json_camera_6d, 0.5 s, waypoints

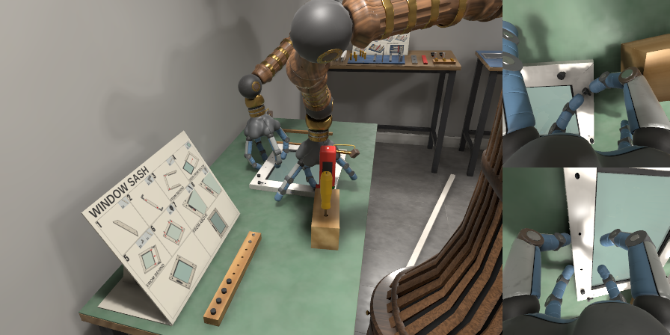R 73 -26 1395, 27 89 37, 39 25 -89, 80, tips 0 -51 178, 48 0 178, 0 49 179, -50 -1 179. L 210 71 1206, 6 88 47, 37 41 -83, 22, tips 0 21 162, 138 0 164, 0 -20 163, -136 0 165. Base. Camera 653, -6 -89 -46
{"right": {"position": [0.073, -0.026, 1.395], "rotation": [0.878, -0.386, 0.282, 0.392, 0.246, -0.886], "gripper": 0.080, "thumb": [0.000, -0.051, 0.178], "index": [0.048, 0.000, 0.178], "middle": [0.000, 0.049, 0.179], "ring": [-0.050, -0.001, 0.179]}, "left": {"position": [0.210, 0.071, 1.206], "rotation": [0.926, -0.222, 0.305, 0.373, 0.413, -0.831], "gripper": 0.022, "thumb": [0.000, 0.021, 0.162], "index": [0.138, 0.000, 0.164], "middle": [0.000, -0.020, 0.163], "ring": [-0.136, 0.000, 0.165]}, "base": [0.000, 0.000, 0.000]}

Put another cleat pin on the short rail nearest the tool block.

{"right": {"position": [0.073, -0.026, 1.394], "rotation": [0.878, -0.387, 0.281, 0.392, 0.246, -0.886], "gripper": 0.080, "thumb": [0.000, -0.051, 0.178], "index": [0.048, 0.000, 0.178], "middle": [0.000, 0.049, 0.179], "ring": [-0.049, 0.000, 0.178]}, "left": {"position": [0.210, 0.056, 1.197], "rotation": [0.927, -0.222, 0.301, 0.369, 0.416, -0.831], "gripper": 0.022, "thumb": [0.000, 0.021, 0.163], "index": [0.145, 0.000, 0.158], "middle": [0.000, -0.020, 0.163], "ring": [-0.146, 0.000, 0.158]}, "base": [0.000, 0.000, 0.000]}
